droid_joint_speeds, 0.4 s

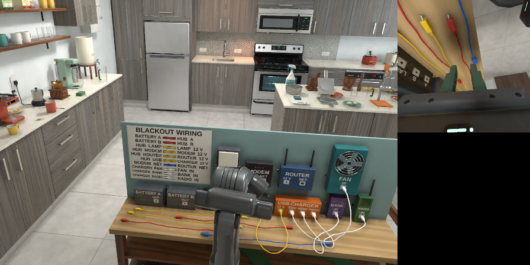R joints 11 10 98 31 74 -99, 406 -11 100, 10 49 -87, -98 20 0, 25. Torso joints 313. Base. Camera -682 6 983, 91 10 -40, 12 -99 2

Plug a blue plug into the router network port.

[-0.45, 0.06, 0.19, 0.05, -0.22, -0.14, 0.77, 0.000, 0.000, 0.000, 0.000]
